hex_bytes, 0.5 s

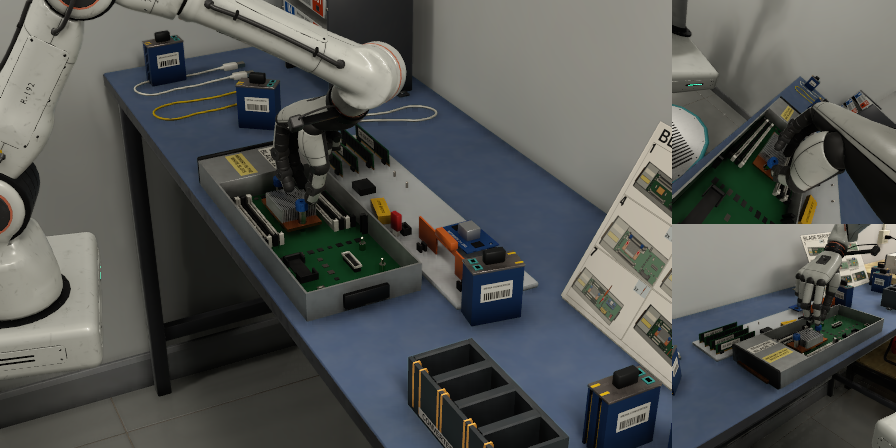R -71 835 1594, -6 99 10, -54 -12 83, 25, tips 21 43 177, 34 90 178, 9 90 178, -14 57 94, -30 56 84. Base. Camera 1805, -1 49 87, 100 2 0

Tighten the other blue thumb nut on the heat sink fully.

7FD7EA8A88057F37C2D0A800800800800800800800800800800800800800800800800800800
